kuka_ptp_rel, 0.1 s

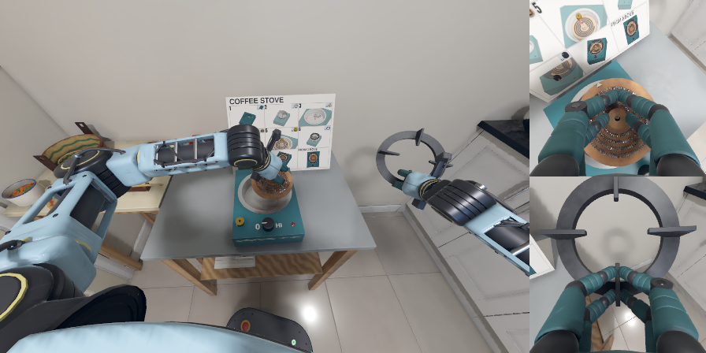R joints 41 69 -49 120 26 -62 155, 580 -321 149, 81 -13 -58, -16 -99 0, 0, tips 19 -8 131, 19 7 130, -19 8 130, -19 -7 130. L joints 73 44 -73 122 53 -80 145, 504 80 158, 53 -19 -82, -34 -94 0, 0, tips 19 5 129, 19 -5 130, -19 -18 130, -19 18 130. Torso joints 710. Base. Head 14 48. Camera 131 18 559, 65 16 -75, 24 -97 0

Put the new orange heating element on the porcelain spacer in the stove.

R: GRIP(0.3)
L: PTP_REL {A1 -1.27, A2 0.82, A3 -0.37, A4 0.32, A5 -1.47, A6 1.01, A7 0.82}
